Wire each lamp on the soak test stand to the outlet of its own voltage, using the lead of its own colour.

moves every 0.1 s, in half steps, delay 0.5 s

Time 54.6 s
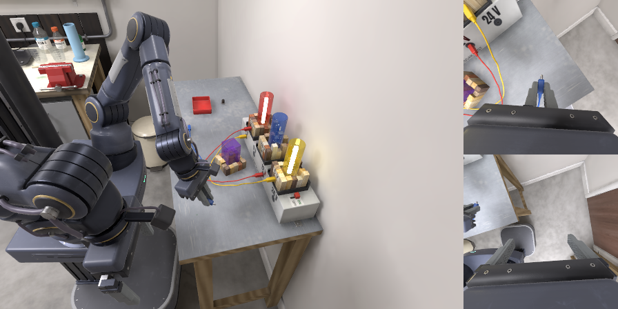C544 R464618300514599501503500400110e378558308 L491666368536593499462514409012e445566431

L583522526501462498500
L568512521500478500500
L541502515500490500500
L522498510
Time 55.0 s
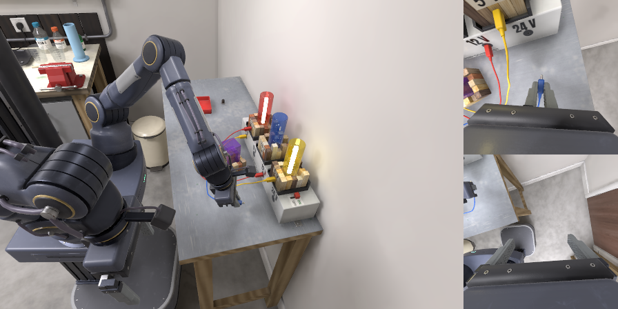C544 R464618300514599501503500400110e378558308 L513674374534593515499516401012e455577423

hold
L502498501
hold
L499498502
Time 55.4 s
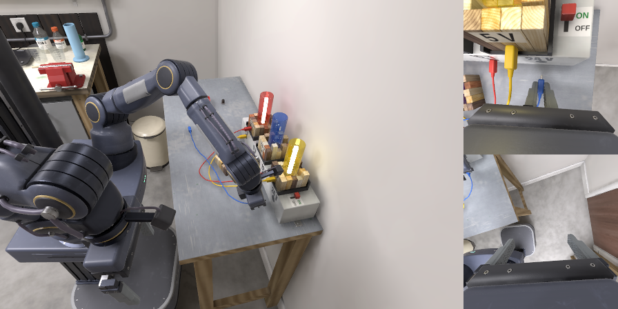C544 R464618300514599501503500400110e377558308 L530679379529593524523518404012e463589417

hold
hold
L498498503
hold
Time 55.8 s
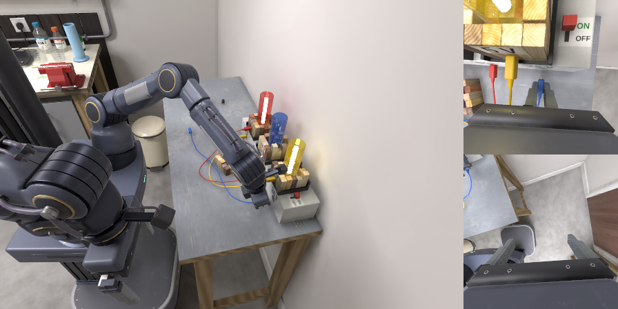C544 R464618300514599501503500400110e377558308 L532679380529593524524518404012e465591416

L498498503
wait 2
L502498504
L507498504498500499500
L509498504
L509498504
L508498505
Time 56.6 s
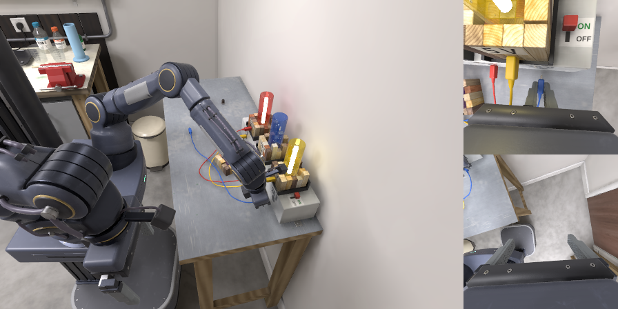C544 R464618300514599501503500400110e377558308 L532679380529593524523518404012e465591417

L507498504
L507498504
L509498504
L514498504
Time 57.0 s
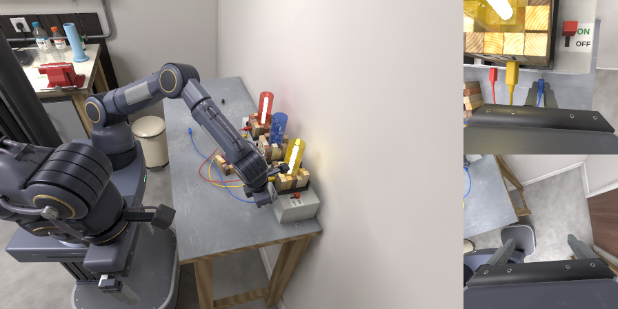C544 R464618300514599501503500400110e377558308 L533678380529593524524517404012e465592417

L516498505
L517498507
L522498507
hold
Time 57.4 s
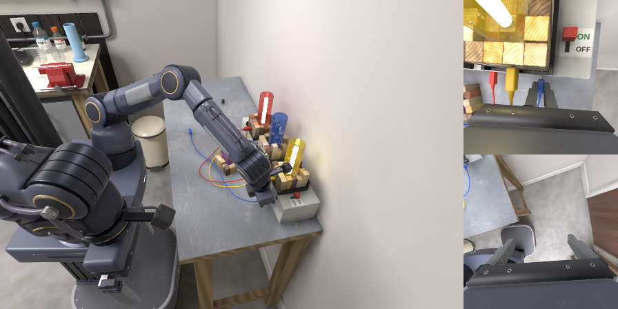C544 R464618300514599501503500400110e377558308 L535679381529593524523517404012e466593417

hold
L513498506
hold
L511498505
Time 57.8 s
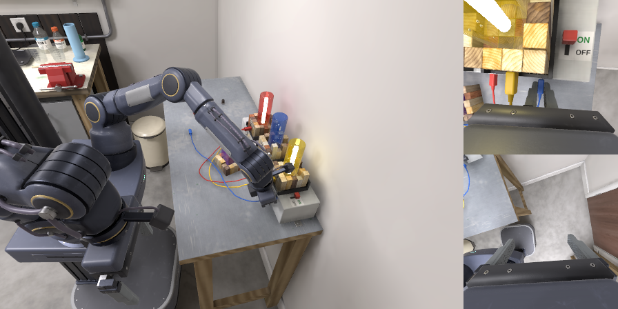C544 R463618299514599501503500400110e378558308 L536678381527593524524518404012e467595417

L503498502
L494498501
hold
hold
L494498501
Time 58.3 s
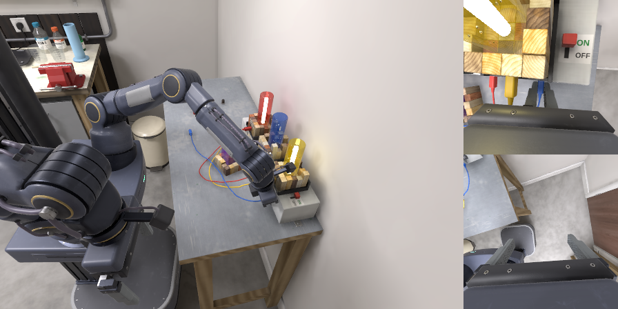C544 R463618299514599501503500400110e378558308 L537679381527593524524518404012e467595417

hold
L494498501500500500516
hold
hold
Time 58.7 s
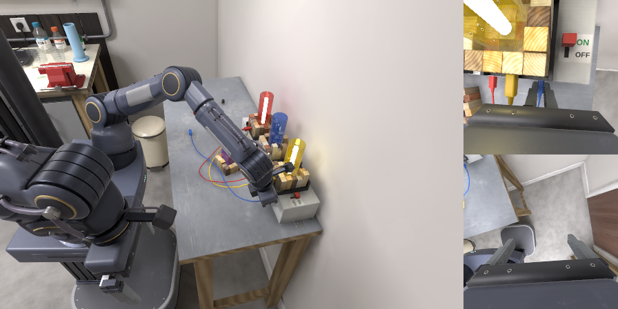C544 R464618300514599501503500400110e378558308 L537679381530593524523517404012e466594417

hold
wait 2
L497494501
L493478496
L487458491500498500500
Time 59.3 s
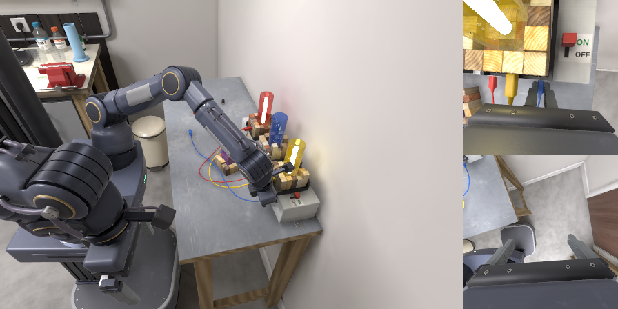C544 R464618300514599501503500400110e377558308 L537679381530592524523517404017e466593417

L465440484498488499500
L442428479498478499500e471458497
L424430481497474501500
L415438492496470499500
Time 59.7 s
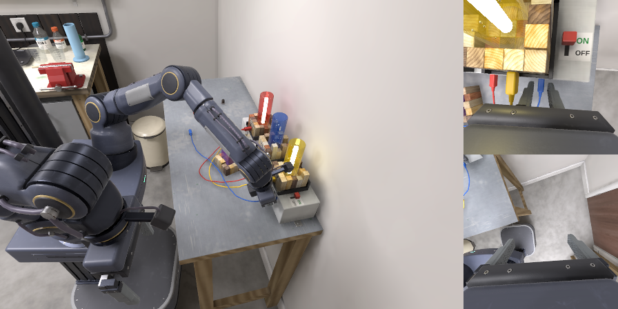C544 R464618300514599501503500400110e377558308 L536678381530593524523517404028e466593417

L414456518497468498500
L414472544498466499500
L415484564497466501500
L420494574496466499500
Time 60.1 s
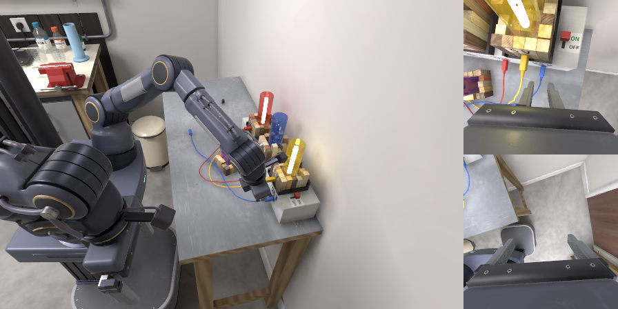C544 R464618300514599501503500400110e377558308 L527664377527593526534516407028e461586416

L426502583497466498500
L430506585498468499500
L434508586498468499500
L433508588498466499500
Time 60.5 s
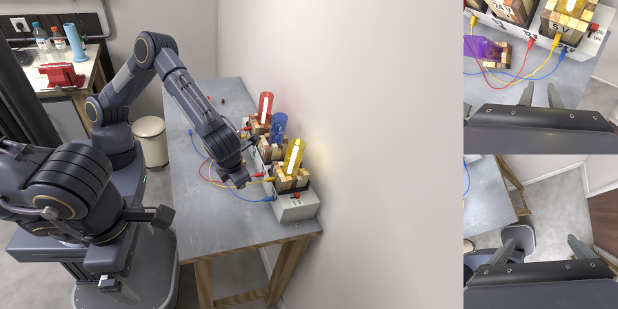C544 R464618300514599501503500400110e378558308 L509656382522593530555513418028e451573421

L435508584498468499500e459478555
L432508585498468499500
L434508583498468499500
L432508585499468497500
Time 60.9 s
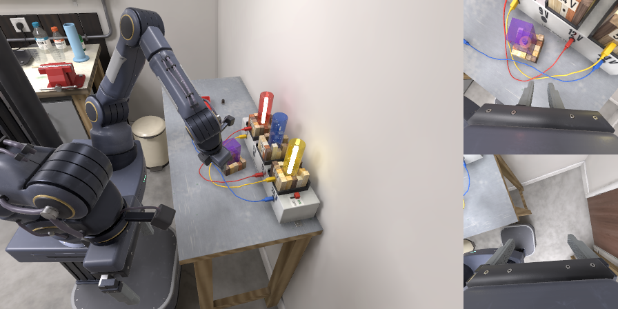C544 R464618300514599501503500400110e378558308 L493656400516593532574510434028e441563432

L434510586499468497500
L437510585499468497500
L441510586499468497500
L444512590499468497500
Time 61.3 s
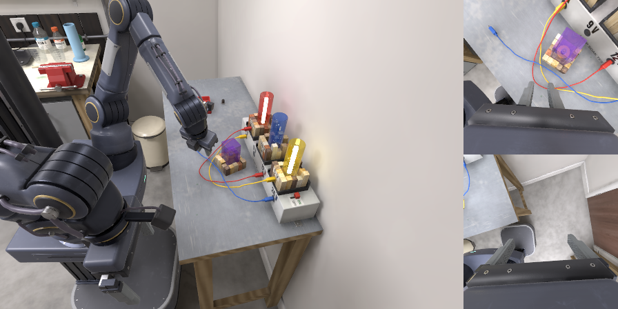C544 R464618300514599501503500400110e378558308 L479658418510594534588508453028e432558444

L452516591499468497500
L462518595499468497500
L480524597501468496500
L499528593502468497500
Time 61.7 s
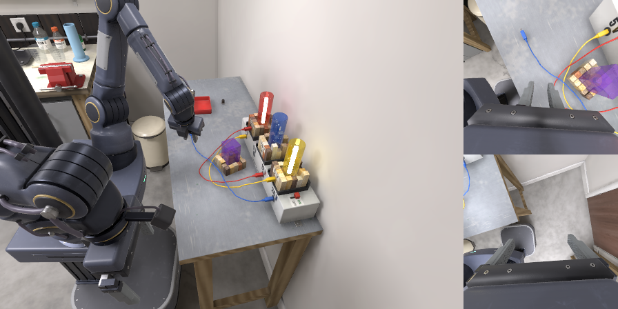C544 R464618300514599501503500400110e378558308 L465661437504594534597505476028e420554454

L512534587502470497500
L517536573502474497500
L513536546501482498500
L508534524501490498500
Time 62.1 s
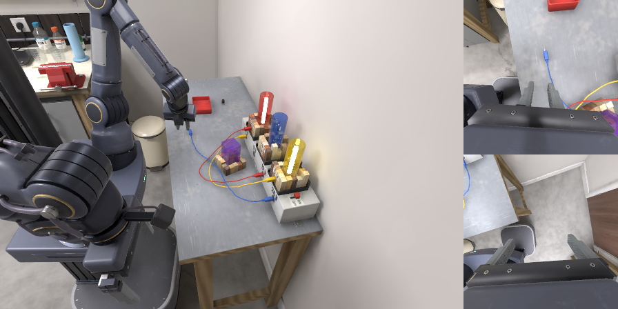C544 R464618300514599501503500400110e378558308 L456665457497594534600503501028e410554463

L503520507
hold
hold
hold
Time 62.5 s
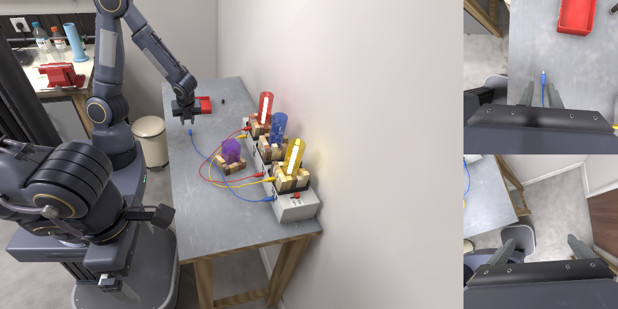C544 R464618300514599501503500400110e378558308 L458672474492594533598500522028e414555464

hold
hold
L500500500
hold
hold
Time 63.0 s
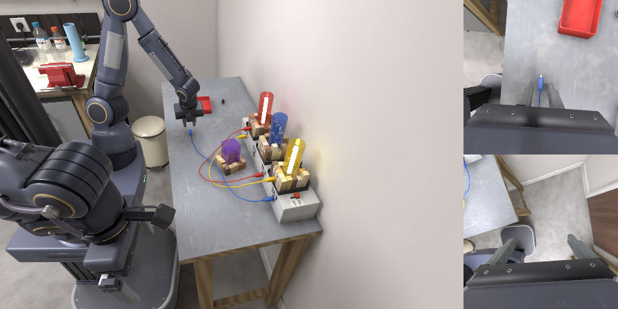C544 R464618300514599501503500400110e378558308 L459676476492594533597500524028e420556464

hold
L499516502500498500500
L499532502
L499538502
L499536502500498500500
L497530501
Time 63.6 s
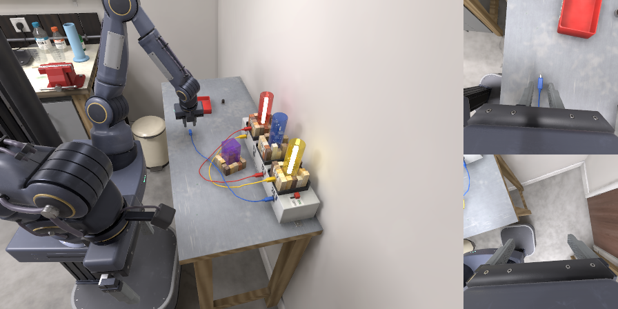C544 R464618300514599501503500400110e378558308 L459676476492594533597500524028e420556464

L497520501
L497512501
L499506502
hold
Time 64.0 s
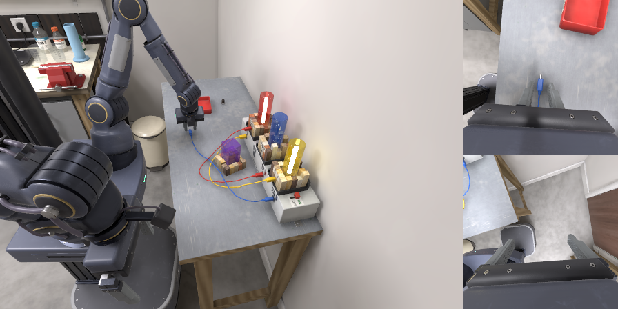C544 R464618300514599501503500400110e378558308 L460683476491594533597500525028e427558462

hold
hold
L498500499500500500472
hold
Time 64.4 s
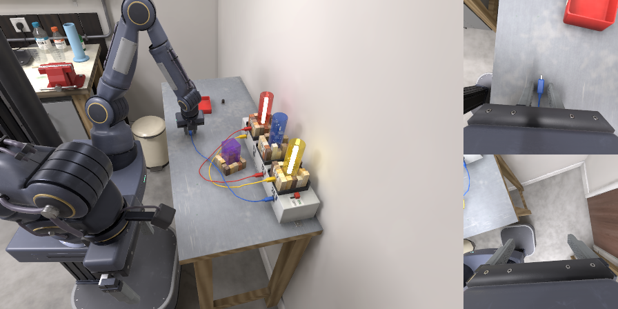C544 R464618300514599501503500400110e378558308 L459687476491594533597500526028e432561461

hold
hold
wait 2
L498488499
L503468495
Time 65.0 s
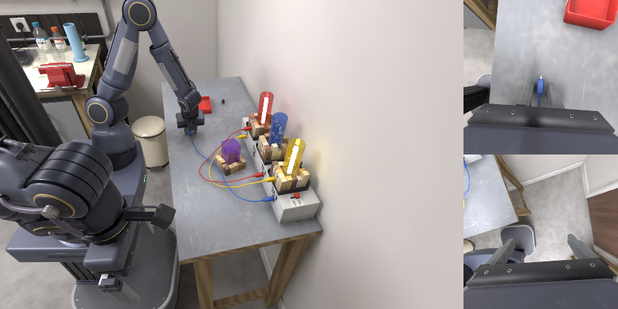C544 R464618300514599501503500400110e378558308 L460688476491594533597500526028e433561461

L519452482498508499500
L544446462498522499500
L564448446500534500500
L572454437502544501500
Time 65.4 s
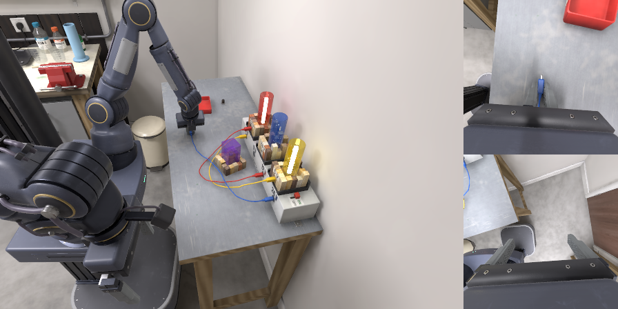C544 R464618300514599501503500400110e378558308 L460688476491594533597500526012e433561461

L572458437500550500500
L572454437500552500500
L566446440500552500500
L558438445498552499500
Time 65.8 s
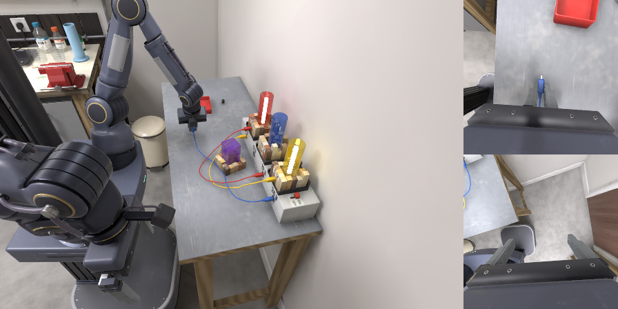C544 R464618300514599501503500400110e378558308 L465679472494594533598500519012e426558461

L552430446498550499500
L550422446501552498500
L552432443501552498500
L559458439500550500500
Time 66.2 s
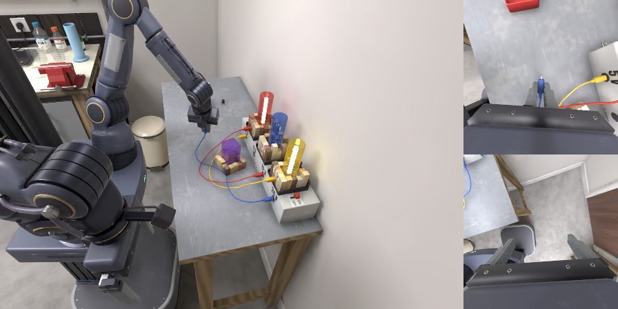C544 R464618300514599501503500400110e378558308 L481669458505594534598501482012e426557458

L571484432500552500500
L575510432498552499500
L573530436498552499500e565528488
L572542437499552497500
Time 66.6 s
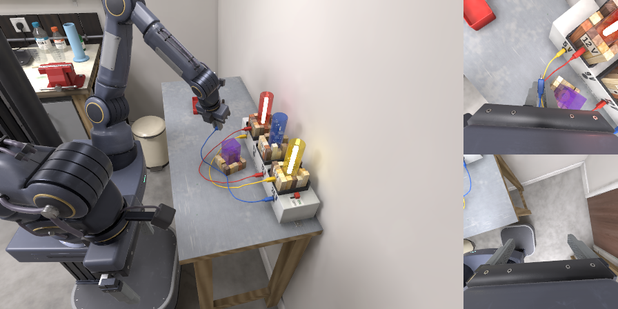C544 R464618300514599501503500400110e378558308 L493653445518594529584500446012e423556458

L558548452499544497500
L536552474498532499500
L523542491498520499500
L514520500
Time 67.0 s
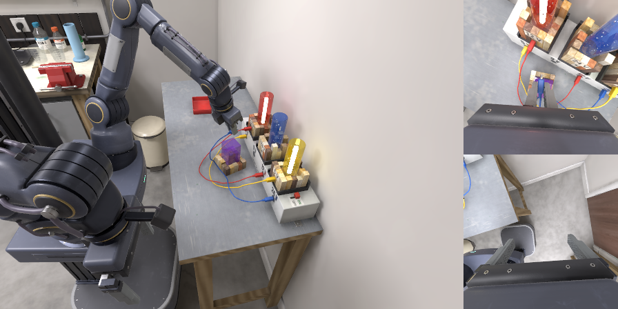C544 R464618300514599501503500400110e378558308 L508649431527594520557501418012e431559455

L509502504
hold
hold
hold
